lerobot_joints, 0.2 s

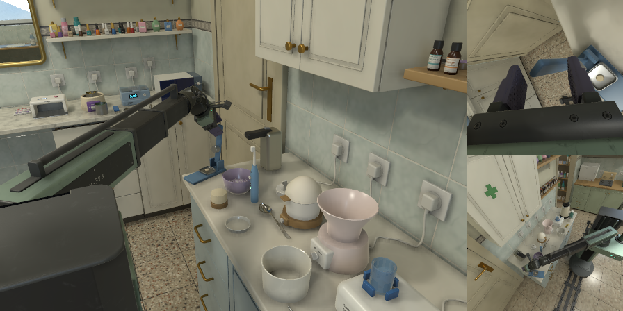R joints 38 155 155 -23 -57 -96, 647 -549 189, 22 -60 -77, -85 28 -46, 56. Torso joints 720. Base. Camera -561 -117 652, 84 -35 -42, -39 -92 -3
{"j1.pos": 38.3, "j2.pos": 154.9, "j3.pos": 154.8, "j4.pos": -23.4, "j5.pos": -57.2, "j6.pos": -95.6, "grip.pos": 59, "t1.pos": 720.2, "forward.pos": 0.0, "left.pos": 0.0, "turn_left.pos": 0.0}

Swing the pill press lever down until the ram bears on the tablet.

{"j1.pos": 39.2, "j2.pos": 165.8, "j3.pos": 165.8, "j4.pos": -18.4, "j5.pos": -62.2, "j6.pos": -86.0, "grip.pos": 59, "t1.pos": 720.2, "forward.pos": -0.2, "left.pos": 0.0, "turn_left.pos": 0.0}
